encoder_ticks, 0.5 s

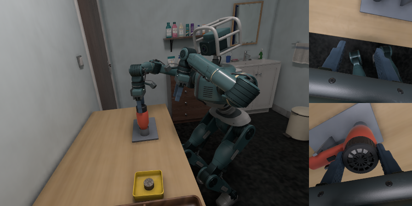R joints 111 4 -97 59 -69 96 84, 528 2 178, 0 0 -100, 50 87 0, 58. L joints 110 39 -70 119 -74 102 63, 367 111 246, 27 -11 -96, -35 -94 1, 54. Torso joints 246. Base. Camera 733 777 530, -32 -87 -38, -92 38 -9
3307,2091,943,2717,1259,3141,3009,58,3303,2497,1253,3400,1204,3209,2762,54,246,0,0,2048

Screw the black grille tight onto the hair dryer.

3327,2088,908,2716,1290,3123,3348,48,3303,2498,1253,3400,1204,3210,2761,54,246,0,0,2048
